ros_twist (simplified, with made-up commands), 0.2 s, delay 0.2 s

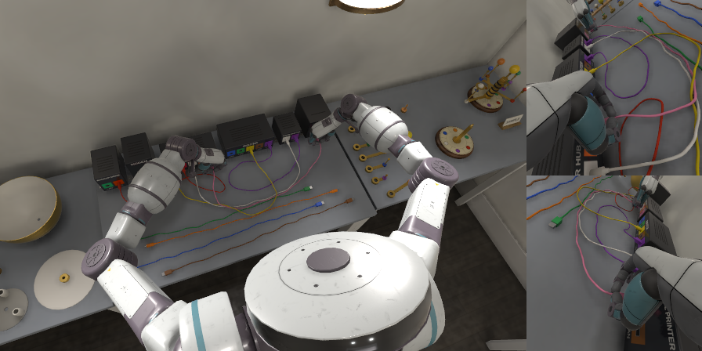R 727 -453 39, 4 -7 -100, 12 99 -6, 0, tips 24 49 133, 29 68 136, 9 56 81. L 724 50 42, 4 8 -100, -14 99 7, 0, tips 24 -48 133, 27 -69 135, 9 -54 87. Base. Camera 52 148 1269, 42 -21 -88, -33 -94 7

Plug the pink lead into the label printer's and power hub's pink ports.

right_twist: {linear: {x: 0.001, y: -0.002, z: -0.001}, angular: {x: 0.00, y: 0.00, z: 0.00}}
right_gripper: {position: 0.000}
right_thumb: {thumb_x: -0.007, thumb_y: -0.025, thumb_z: 0.015}
right_index: {index_x: -0.008, index_y: 0.024, index_z: 0.019}
right_middle: {middle_x: 0.000, middle_y: 0.000, middle_z: -0.006}
left_twist: {linear: {x: 0.001, y: -0.004, z: -0.004}, angular: {x: -0.01, y: -0.03, z: -0.02}}
left_gripper: {position: 0.000}
left_thumb: {thumb_x: 0.000, thumb_y: 0.000, thumb_z: 0.000}
left_index: {index_x: 0.000, index_y: 0.000, index_z: 0.000}
left_middle: {middle_x: 0.000, middle_y: 0.000, middle_z: 0.000}
cmd_vel: {linear: {x: 0.000, y: 0.000}, angular: {z: 0.00}}
